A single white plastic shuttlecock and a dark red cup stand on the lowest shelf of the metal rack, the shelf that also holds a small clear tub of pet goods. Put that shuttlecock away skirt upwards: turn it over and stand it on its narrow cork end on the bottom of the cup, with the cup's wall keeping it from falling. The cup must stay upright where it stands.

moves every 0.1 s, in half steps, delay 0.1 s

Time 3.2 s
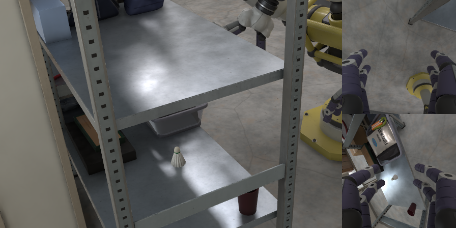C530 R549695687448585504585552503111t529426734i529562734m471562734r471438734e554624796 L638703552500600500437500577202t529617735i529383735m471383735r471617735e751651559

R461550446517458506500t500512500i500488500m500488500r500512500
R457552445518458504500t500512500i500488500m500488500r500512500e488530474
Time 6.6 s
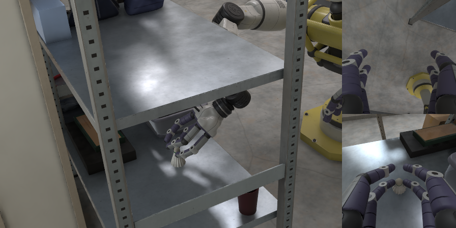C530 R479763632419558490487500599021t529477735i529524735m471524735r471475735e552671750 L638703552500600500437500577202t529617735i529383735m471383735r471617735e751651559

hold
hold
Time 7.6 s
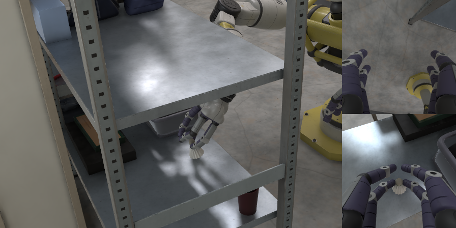C530 R496759639440580496496501600013t529481733i529519733m471524734r471476734e550667756 L638703552500600500437500577202t529617735i529383735m471383735r471617735e751651559

R585510541501516451500
R562516535501514453500m500495499
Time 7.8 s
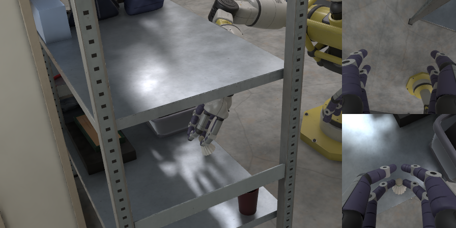C530 R507760643454589499501501600013t529481733i529519733m471524734r471476734e548666759 L638703552500600500437500577202t529617735i529383735m471383735r471617735e751651559

R537518525500510455500
R515514516500506465500
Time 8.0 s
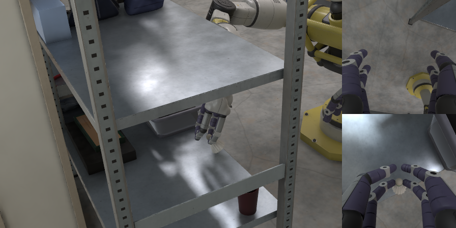C530 R513762647468595501506501600013t529481733i529519733m471524734r471476734e545668763 L638703552500600500437500577202t529617735i529383735m471383735r471617735e751651559

R503510507500504475500
hold
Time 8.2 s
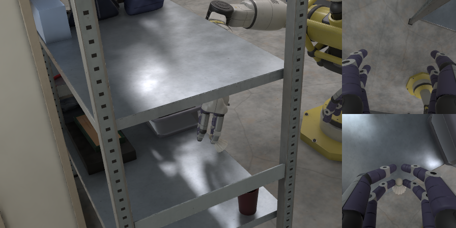C530 R515764648479598501507501600013t529481733i529519733m471524734r471476734e543671764 L638703552500600500437500578202t529617735i529383735m471383735r471617735e751651559

R498504501
hold
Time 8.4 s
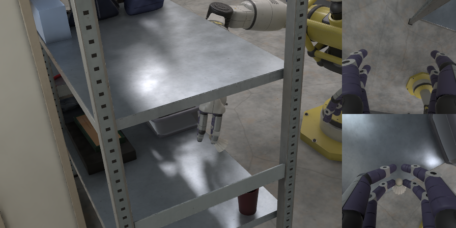C530 R515764648482598501508500600013t529481733i529519733m471524734r471476734e543673764 L638703552500600500437500577202t529617735i529383735m471383735r471617735e751651559

hold
R489502502
R477506503
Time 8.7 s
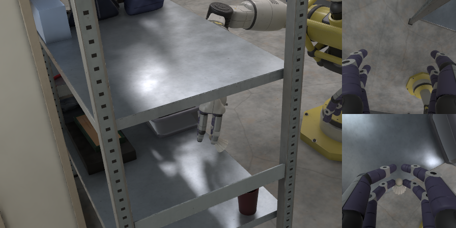C530 R514764648482598501508500600013t529481733i529519733m471524734r471476734e543673764 L638703552500600500437500577202t529617735i529383735m471383735r471617735e751651559

R462510503
R452512503500500498500
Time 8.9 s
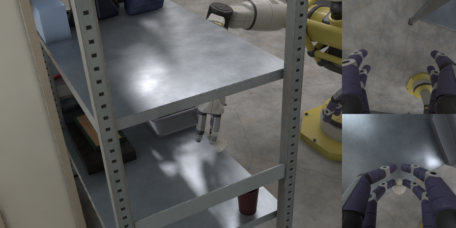C530 R512765649482598501508500600013t529481733i529519733m471524734r471476734e543674764 L638703552500600500437500577202t529617735i529383735m471383735r471617735e751651559

R448518504499500494500
R450524505498500491500
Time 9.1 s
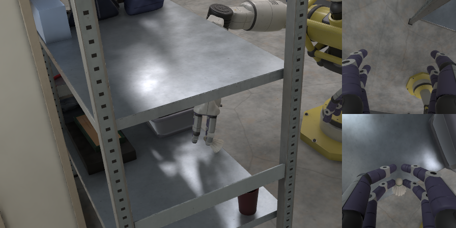C530 R507766649483598502508500600013t529481733i529519733m471524734r471476734e543676763 L638703552500600500437500577202t529617735i529383735m471383735r471617735e751651559

R454532504498500489500
R458534503499500487500
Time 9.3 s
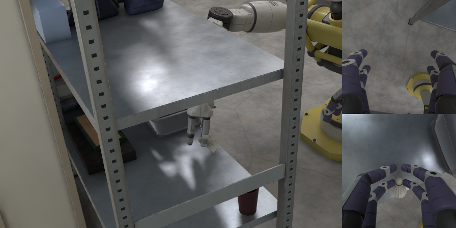C530 R502769649487599501508500600013t529481733i529519733m471523734r471476734e543679762 L638703552500600500437500577202t529617735i529383735m471383735r471617735e751651559

R465538502497500485500
R469538503497500487500t500501500i500499500r500504499
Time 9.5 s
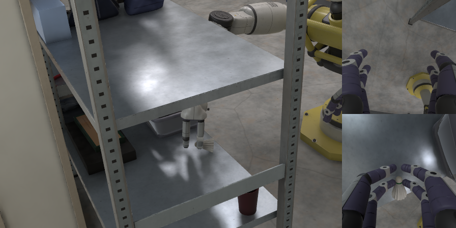C530 R498772650493600501508499600013t529481733i529519733m471522734r471477734e543684760 L638703552500600500437500577202t529617735i529383735m471383735r471617735e751651559

R479530501498500491500
R488520499499500496500
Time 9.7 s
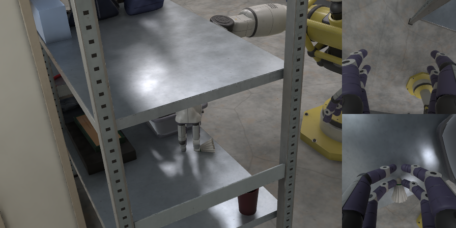C530 R495776650499600500508500600013t529481733i529519733m471519733r471480733e544688757 L638703552500600500437500577202t529617735i529383735m471383735r471617735e751651559

R496506499500500500500t500491501i500509501m500508501r500492501
R498496500t500475502i500525502m500524502r500476502
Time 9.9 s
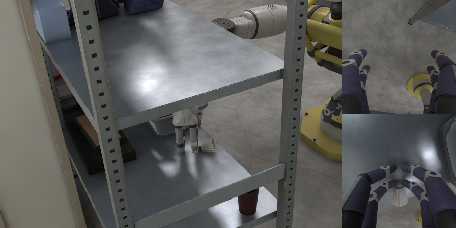C530 R494779650502600500508500600011t529482733i529518733m471519733r471481733e545691755 L638703552500600500437500578202t529617735i529383735m471383735r471617735e751651559

R502490499500500500500t500469502i500535502m500534502r500466502
R506488499500500498500t500473501i500528501m500528501r500472501
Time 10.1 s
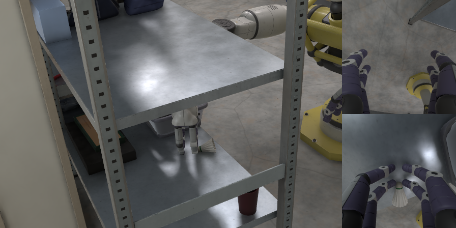C530 R494778650502600500508500600031t529471734i529527734m471527734r471472734e545691755 L638703552500600500437500577202t529617735i529383735m471383735r471617735e751651559

R513486499499500496500
R519484498499500494500t500494499m500506499
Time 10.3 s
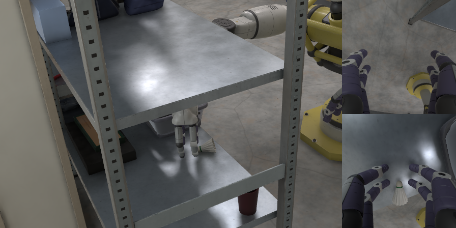C530 R494777650503600500508500600074t529451735i529550735m471550735r471450735e545690755 L638703552500600500437500577202t529617735i529383735m471383735r471617735e751651559

R527484498499500494500
R536488496499500494500
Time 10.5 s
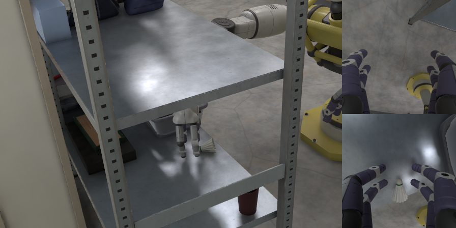C530 R496775650505600500508500600084t529445735i529555735m471555735r471445735e545690756 L638703552500600500437500577202t529617735i529383735m471383735r471617735e751651559

R542492497
R546496496501500494500
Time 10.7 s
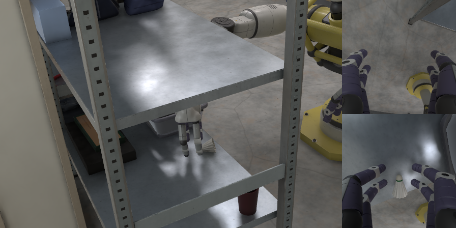C530 R500774649506600499508500600085t529445734i529555735m471555735r471445735e544689757 L638703552500600500437500577202t529617735i529383735m471383735r471617735e751651559

R550498495499500494500
R550500495499500494500
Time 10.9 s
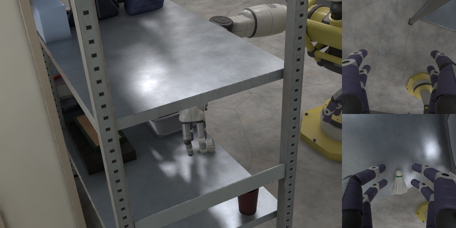C530 R505773649507600499508500600085t529445734i529555735m471555734r471445735e543688759 L638703552500600500437500577202t529617735i529383735m471383735r471617735e751651559

R548502499499500494500
R550504495
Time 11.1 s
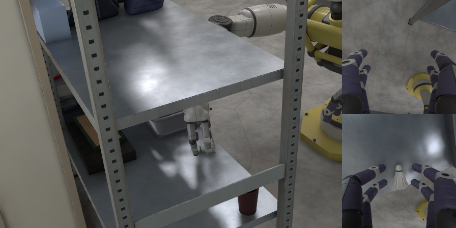C530 R510774649509600499508500600085t529445734i529555735m471555734r471445735e542688761 L638703552500600500437500577202t529617735i529383735m471383735r471617735e751651559

R546506496501500494500
R544504496501500494500e500496502
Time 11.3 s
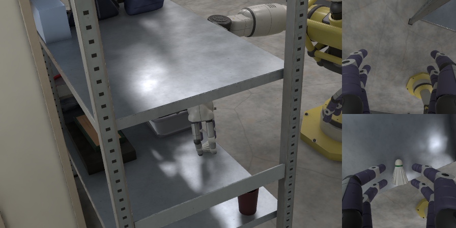C530 R515774648510599499508500600085t529445734i529555735m471555734r471445735e541688762 L638703552500600500437500577202t529617735i529383735m471383735r471617735e751651559

R531502497499500494500
R521502499
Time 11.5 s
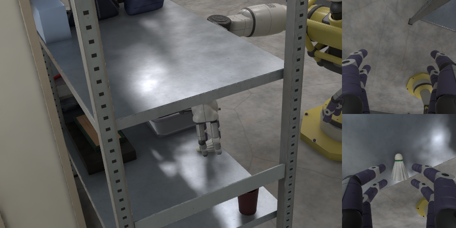C530 R520774648511599499508500600085t529445734i529555735m471555734r471445735e541687762 L638703552500600500437500577202t529617735i529383735m471383735r471617735e751651559

hold
hold
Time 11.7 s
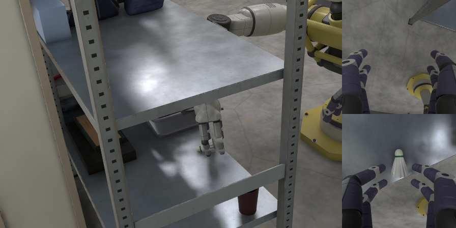C530 R523774648512599499508500600085t529445734i529555735m471555734r471445735e541687763 L638703552500600500437500577202t529617735i529383735m471383735r471617735e751651559

R500500500
hold
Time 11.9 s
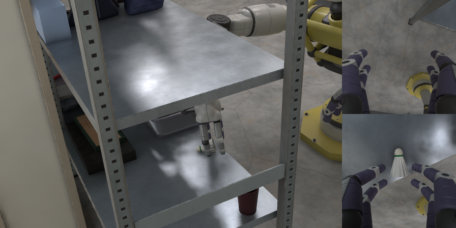C530 R523775648513599499508500600085t529445734i529555735m471555734r471445735e541687763 L638703552500600500437500577202t529617735i529383735m471383735r471617735e751651559

R502500500
R508500502500498500500
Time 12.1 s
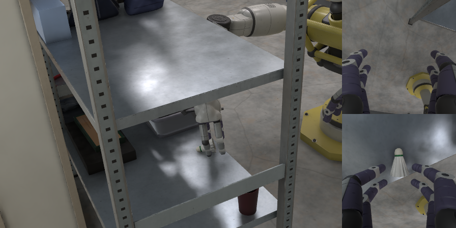C530 R523775648513599499508500600085t529445734i529555735m471555734r471445735e541687763 L638703552500600500437500577202t529617735i529383735m471383735r471617735e751651559

R516500502500496500500
R522500501500494500500
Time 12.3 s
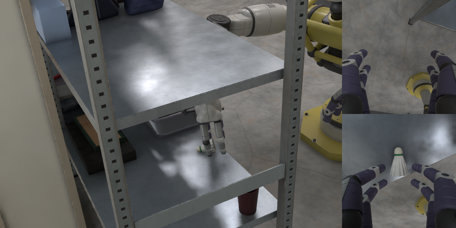C530 R524775648513599499507500600085t529445734i529555735m471555734r471445735e541687763 L638703552500600500437500577202t529617735i529383735m471383735r471617735e751651559

R523500499t500506500i500493500m500494500r500506500
R520500501500498498500t500512500i500487500m500488500r500512500
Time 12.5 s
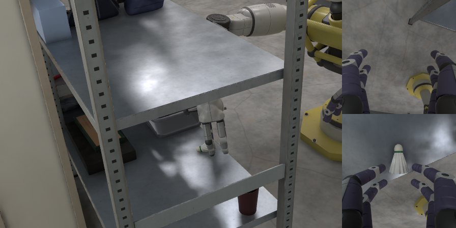C530 R526775648513599499505500600085t529445734i529555735m471555734r471445735e540687764 L638703552500600500437500577202t529617735i529383735m471383735r471617735e751651559

R513500499t500512500m500488500r500512499
R506500499t500512500i500488499m500488500r500513499
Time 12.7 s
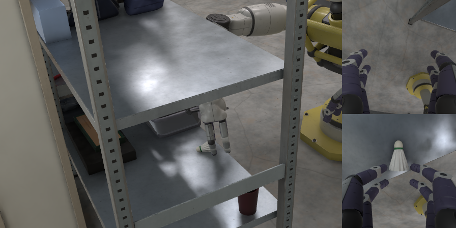C530 R528775648513599499505500600069t529453734i529547735m471548735r471452735e540687764 L638703552500600500437500577202t529617735i529383735m471383735r471617735e751651559

Rt500505500i500494500m500495500r500505500
Rt500499500i500499499m500495500r500504500
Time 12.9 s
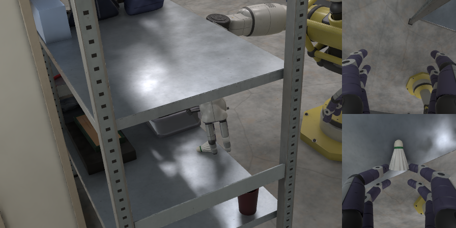C530 R529775648513599499505500600059t529458735i529543735m471542735r471459734e540687764 L638703552500600500437500577202t529617735i529383735m471383735r471617735e751651559

Rt500502500i500496499m500498500r500501500
R500500500t500505499i500493498m500496499r500504499
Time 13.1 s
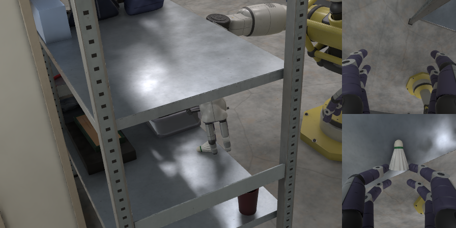C530 R529775648514599499505500600061t529457735i529543735m471540735r471460734e540687764 L638703552500600500437500577202t529617735i529383735m471383735r471617735e751651559

R499494494501504496500
R499486487500512490500t500506499i500493499m500496499r500504499
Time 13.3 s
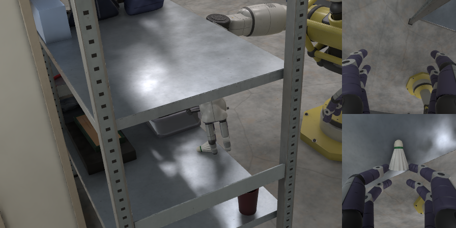C530 R529774648514599499505500600059t529458735i529542735m471538734r471462734e540687764 L638703552500600500437500577202t529617735i529383735m471383735r471617735e751651559

R497474477498522481500
R493466468496530474500
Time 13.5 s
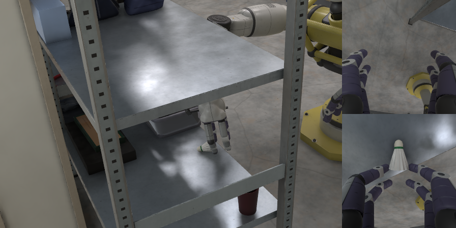C530 R529773646518598499510499599059t529458735i529542735m471536734r471464733e541687762 L638703552500600500437500577202t529617735i529383735m471383735r471617735e751651559

R494458457492534471500
R497456452490534471500
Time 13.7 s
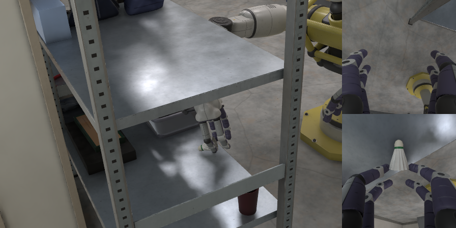C530 R529768642528596494522499598059t529459735i529543735m471535734r471465733e543689759 L638703552500600500437500577202t529617735i529383735m471383735r471617735e751651559

R496452446488534471500
R499454442486534470500
